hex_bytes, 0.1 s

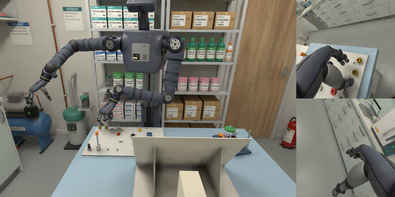R -676 430 1024, 0 100 0, -70 0 -71, 96, tips 15 -12 123, 21 106 124, 4 106 125, -13 107 122, -28 104 102. L -264 552 990, 0 100 -1, 71 0 70, 43, tips 15 -17 125, 24 -76 125, 6 -76 125, -10 -40 66, -22 -39 60. Base. Camera 615, 0 37 93, 100 -1 0

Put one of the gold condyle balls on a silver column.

80080080080080080000080080080080080080080080080080080080080080080080580A8158008008008CC800800800800800800800800800800800800800800800800800800
